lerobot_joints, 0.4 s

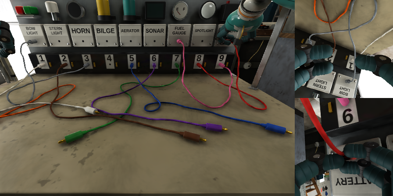R joints 68 47 -27 89 18 -77 -31, 729 -309 134, 77 -24 -60, 36 93 8, 0, tips 0 -8 126, 12 8 129, -12 1 129. L joints 120 104 -114 135 43 -48 10, 501 336 131, 67 0 -74, -26 93 -24, 26, tips 0 22 130, 12 -21 130, -12 -21 130. Torso joints 414. Base. Head 0 29. Camera 189 0 191, 88 0 -48, 0 -100 0
{"right_j1.pos": 67.9, "right_j2.pos": 47.4, "right_j3.pos": -27.0, "right_j4.pos": 88.8, "right_j5.pos": 17.6, "right_j6.pos": -76.6, "right_j7.pos": -30.9, "right_grip.pos": 0, "right_thumb_x.pos": 0.0, "right_thumb_y.pos": -8.4, "right_thumb_z.pos": 126.3, "right_index_x.pos": 11.5, "right_index_y.pos": 7.7, "right_index_z.pos": 128.5, "right_middle_x.pos": -11.5, "right_middle_y.pos": 1.5, "right_middle_z.pos": 128.7, "left_j1.pos": 120.5, "left_j2.pos": 103.9, "left_j3.pos": -113.7, "left_j4.pos": 135.4, "left_j5.pos": 43.0, "left_j6.pos": -48.1, "left_j7.pos": 10.5, "left_grip.pos": 20, "left_thumb_x.pos": 0.0, "left_thumb_y.pos": 22.1, "left_thumb_z.pos": 129.6, "left_index_x.pos": 11.5, "left_index_y.pos": -21.0, "left_index_z.pos": 130.5, "left_middle_x.pos": -11.5, "left_middle_y.pos": -20.6, "left_middle_z.pos": 130.5, "t1.pos": 413.6, "forward.pos": 0.0, "left.pos": 0.0, "turn_left.pos": 0.0, "pan.pos": -0.1, "tilt.pos": 28.6}

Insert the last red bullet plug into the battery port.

{"right_j1.pos": 67.5, "right_j2.pos": 47.7, "right_j3.pos": -26.7, "right_j4.pos": 89.6, "right_j5.pos": 17.5, "right_j6.pos": -76.4, "right_j7.pos": -30.6, "right_grip.pos": 12, "right_thumb_x.pos": 0.0, "right_thumb_y.pos": -19.4, "right_thumb_z.pos": 129.7, "right_index_x.pos": 11.5, "right_index_y.pos": 18.9, "right_index_z.pos": 130.8, "right_middle_x.pos": -11.5, "right_middle_y.pos": 17.9, "right_middle_z.pos": 130.9, "left_j1.pos": 120.4, "left_j2.pos": 103.9, "left_j3.pos": -113.7, "left_j4.pos": 135.4, "left_j5.pos": 43.0, "left_j6.pos": -48.0, "left_j7.pos": 10.5, "left_grip.pos": 20, "left_thumb_x.pos": 0.0, "left_thumb_y.pos": 22.0, "left_thumb_z.pos": 129.6, "left_index_x.pos": 11.5, "left_index_y.pos": -21.6, "left_index_z.pos": 130.2, "left_middle_x.pos": -11.5, "left_middle_y.pos": -20.5, "left_middle_z.pos": 130.3, "t1.pos": 413.7, "forward.pos": 0.5, "left.pos": 0.0, "turn_left.pos": 0.1, "pan.pos": -0.1, "tilt.pos": 28.6}
